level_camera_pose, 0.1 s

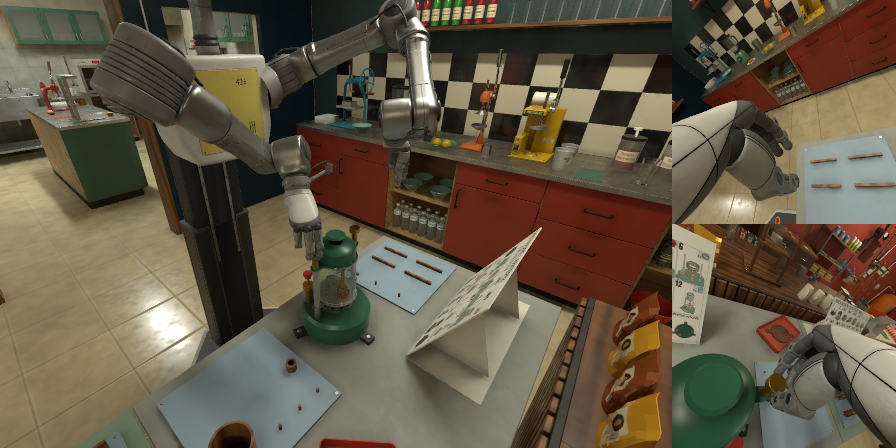R -58 418 624, 1 100 1, 24 1 -97, 16, tips 16 33 134, 26 69 135, 6 61 133, -11 47 60. L 190 346 898, 0 100 0, -29 1 -96, 33, tips 14 -26 134, 25 -75 136, 7 -75 135, -11 -44 72. Base. Camera 700, 0 48 88, 100 0 0
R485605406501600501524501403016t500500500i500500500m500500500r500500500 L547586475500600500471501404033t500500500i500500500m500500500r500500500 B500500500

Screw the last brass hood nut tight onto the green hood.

R487604407501600500501500400000t502523492i498489497m500497499 L548587475500600500471500404033m500501500
